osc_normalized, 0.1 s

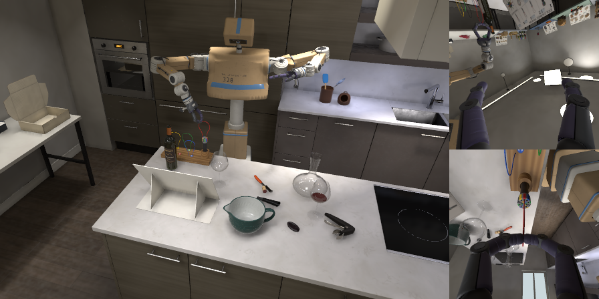R 390 -206 282, 9 51 -86, -98 19 1, 0, tips 0 -7 130, 0 5 131. L 328 247 559, 57 -82 -7, 81 55 20, 126, tips 0 75 146, 0 -74 147. Base. Camera 2128 49 1190, -84 -5 -53, -7 100 2

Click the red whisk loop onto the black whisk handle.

[-0.004, -0.002, -0.009, 0.000, 0.000, 0.000, 1.00, 0.000, 0.000, 0.000, 0.000, 0.000, 0.000, 0.000, 0.000, 0.000, 0.000, 0.000, 0.000, -1.00, 0.000, 0.000, 0.000, 0.000, 0.000, 0.000, 0.000, 0.000, 0.000]
